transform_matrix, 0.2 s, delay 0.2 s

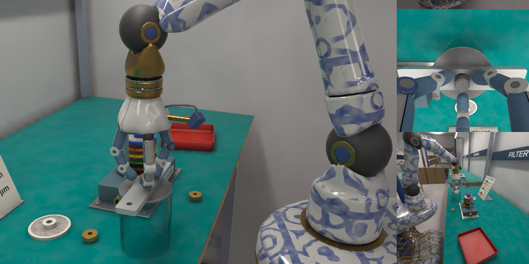R 446 22 148, 0 0 -100, 73 69 -1, 32, tips 0 -25 146, 20 12 145, -20 12 146. Base. Camera 393 639 475, -6 -93 -36, -100 4 5
matrix: -0.688 0.726 -0.004 0.446 0.726 0.688 -0.004 0.022 0.000 -0.006 -1.000 0.148; gripper: 0.032; thumb: 0.000 -0.025 0.146; index: 0.020 0.012 0.145; middle: -0.020 0.012 0.146
base: 0.000 0.000 0.000

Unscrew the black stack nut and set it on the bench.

matrix: -0.644 0.765 -0.003 0.447 0.765 0.644 -0.003 0.020 0.000 -0.004 -1.000 0.179; gripper: 0.039; thumb: 0.000 -0.027 0.147; index: 0.024 0.013 0.147; middle: -0.024 0.013 0.147
